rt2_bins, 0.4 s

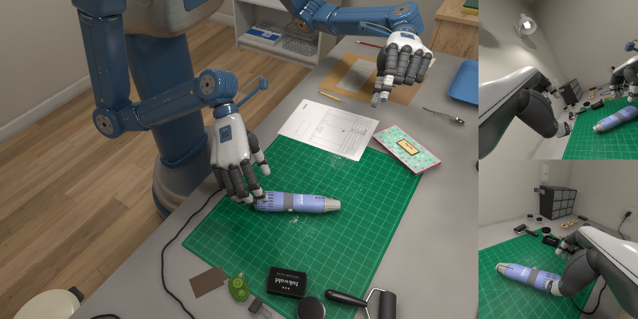R 595 -329 114, 46 10 -88, 43 -90 12, 78, tips 22 17 176, 30 116 178, 6 116 178, -18 117 173, -39 120 155. L 759 -29 258, 10 -73 -68, -30 63 -72, 50, tips 21 -14 177, 21 -109 178, 9 -62 106, -14 -57 94, -30 -56 85. Camera 915 -779 807, -45 51 -73, 80 59 -8

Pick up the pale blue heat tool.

0 128 128 128 128 128 128 109 128 128 128 128 128 128 128 128 128 128 128 128 128 128 128 128 128 128 128 128 128 182 128 123 128 128 133 128 128 128 128 128 128 128 128 128 128
